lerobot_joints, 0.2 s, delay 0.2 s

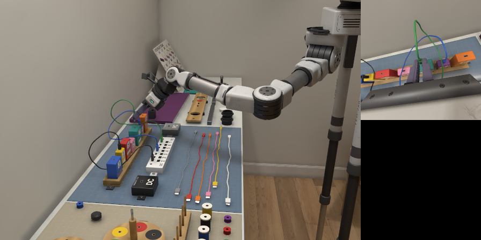R joints -58 74 83 93 -48 -60 -39, 932 106 903, 72 -1 -70, -1 -100 0, 9. Torso joints 632. Base. Camera 551 1435 1381, 15 -93 -34, -99 -15 -2
{"j1.pos": -57.9, "j2.pos": 74.2, "j3.pos": 82.9, "j4.pos": 93.4, "j5.pos": -47.6, "j6.pos": -59.8, "j7.pos": -38.6, "grip.pos": 8, "t1.pos": 632.3, "forward.pos": 0.0, "left.pos": 0.0, "turn_left.pos": 0.0}

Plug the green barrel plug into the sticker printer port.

{"j1.pos": -58.0, "j2.pos": 73.3, "j3.pos": 83.3, "j4.pos": 93.1, "j5.pos": -46.8, "j6.pos": -59.2, "j7.pos": -38.5, "grip.pos": 0, "t1.pos": 632.3, "forward.pos": -0.1, "left.pos": -0.2, "turn_left.pos": 0.0}
